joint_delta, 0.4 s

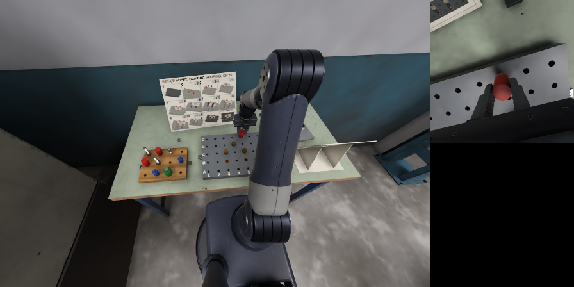R joints 6 39 90 0 50 -5, 509 -44 75, 0 0 -100, -1 -100 0, 29. Torso joints 530. Base. Head -5 55. Camera 13 147 695, 57 -5 -82, -8 -100 0

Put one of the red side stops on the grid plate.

R500510502502488499471 B500500500
